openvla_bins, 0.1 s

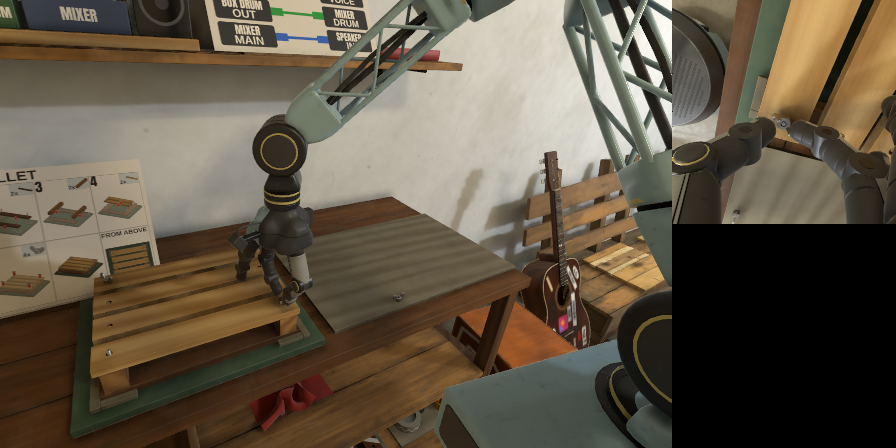R -102 123 690, -7 89 45, -70 -36 62, 12, tips 0 -20 176, 30 96 176, 0 16 178, -30 98 175. Base. Camera 546, 6 -89 -45

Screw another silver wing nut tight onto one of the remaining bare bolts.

131 123 127 128 128 128 26 128 128 128 128 135 124 128 129 128 128 136 124 128 128 128
